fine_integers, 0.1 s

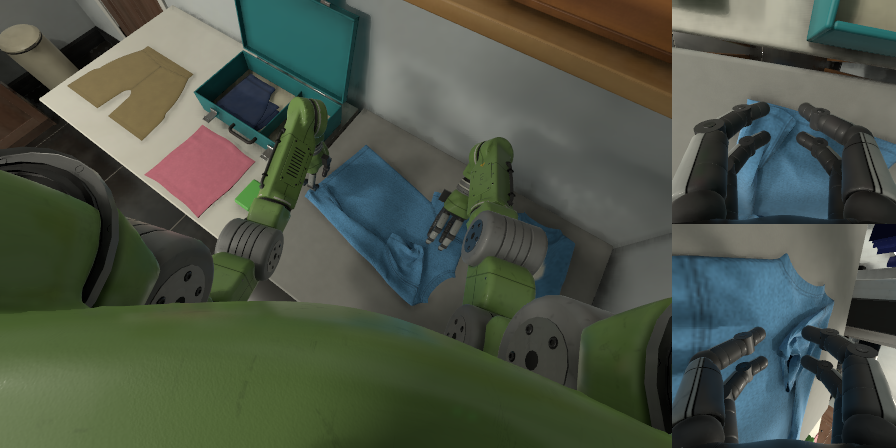R 369 -222 828, -67 23 -70, -66 24 71, 37, tips 18 -26 147, 18 26 146, -18 27 146, -18 -27 146. L 492 156 838, 0 0 -100, 95 -30 0, 29, tips 18 22 147, 18 -23 146, -18 -23 147, -18 23 147. Base. Camera 88 10 1565, 34 7 -94, 20 -98 0
36872,-22189,82810,14596,-20820,-8621,3679,1832,-2643,14664,1842,2637,14638,-1842,2663,14638,-1842,-2697,14635,49192,15641,83787,25298,18615,20,2914,1824,2227,14691,1842,-2287,14625,-1842,-2285,14693,-1842,2251,14683,0,0,0

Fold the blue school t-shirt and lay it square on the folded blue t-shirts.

37418,-22489,83273,14663,-21526,-7906,3665,1833,-2656,14687,1842,2649,14632,-1842,2646,14641,-1842,-2737,14638,49606,15025,84344,25665,18117,14,2921,1822,2237,14689,1842,-2261,14672,-1842,-2270,14694,-1842,2252,14701,1,-5,3
